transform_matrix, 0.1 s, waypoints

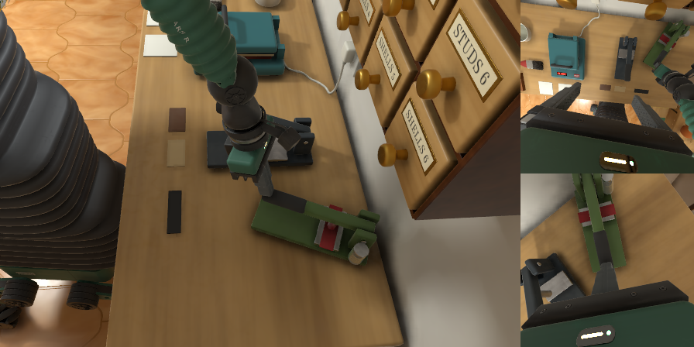R 602 -119 97, 27 -8 -96, -28 -96 0, 0. L 508 132 416, 0 0 -100, 0 -100 0, 110. Camera 550 -511 742, 5 55 -83, 100 3 8
right matrix: 0.920 -0.285 0.269 0.602 -0.274 -0.959 -0.079 -0.119 0.281 -0.001 -0.960 0.097; gripper: 0.000
left matrix: 1.000 0.000 0.003 0.508 0.000 -1.000 0.000 0.132 0.003 0.000 -1.000 0.416; gripper: 0.110

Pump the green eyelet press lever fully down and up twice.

right matrix: 0.922 -0.295 0.251 0.612 -0.284 -0.955 -0.081 -0.119 0.263 0.003 -0.965 0.147
left matrix: 1.000 0.000 -0.001 0.514 0.000 -1.000 0.000 0.132 -0.001 0.000 -1.000 0.415
